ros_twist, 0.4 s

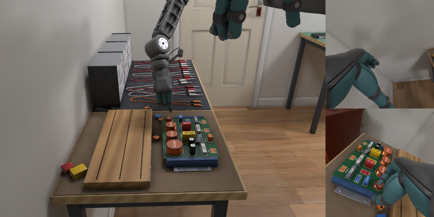R 301 -285 76, -18 3 -98, 46 89 -6, 17, tips 15 25 124, 15 68 126, 7 44 74, -10 41 66. L 449 242 459, 0 0 -100, -100 0 0, 96, tips 15 12 123, 21 -106 124, 4 -106 125, -13 -107 122. Base. Camera 702 497 514, -38 -81 -45, -90 43 -1

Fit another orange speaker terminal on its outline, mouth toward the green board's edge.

right_twist: {linear: {x: 0.031, y: -0.034, z: -0.001}, angular: {x: -0.05, y: -0.01, z: -0.73}}
right_gripper: {position: 0.016}
right_thumb: {thumb_x: 0.000, thumb_y: 0.000, thumb_z: 0.000}
right_index: {index_x: 0.000, index_y: 0.000, index_z: 0.000}
right_middle: {middle_x: 0.000, middle_y: 0.000, middle_z: 0.000}
right_ring: {ring_x: 0.000, ring_y: 0.000, ring_z: 0.000}
left_twist: {linear: {x: 0.000, y: 0.000, z: 0.000}, angular: {x: 0.00, y: 0.00, z: 0.00}}
left_gripper: {position: 0.096}
left_thumb: {thumb_x: 0.000, thumb_y: 0.000, thumb_z: 0.000}
left_index: {index_x: 0.000, index_y: 0.000, index_z: 0.000}
left_middle: {middle_x: 0.000, middle_y: 0.000, middle_z: 0.000}
left_ring: {ring_x: 0.000, ring_y: 0.000, ring_z: 0.000}
cmd_vel: {linear: {x: 0.000, y: 0.000}, angular: {z: 0.000}}
